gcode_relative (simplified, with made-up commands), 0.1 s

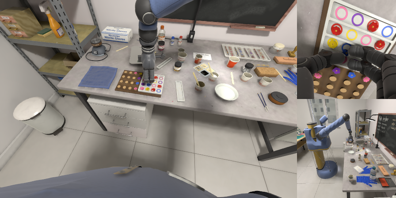R 639 115 33, 1 0 -100, -96 -28 -1, 4, tips 0 -15 159, 15 12 160, -15 13 160. Base. Head 11 53. Camera 128 11 527, 59 12 -80, 19 -98 0

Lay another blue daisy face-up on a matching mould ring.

G91 G1 X-0.2 Y-0.1 Z-4.6 A0.0 B0.0 C0.0 S4.4
M100 (thumb) 0.0 0.9 -1.0
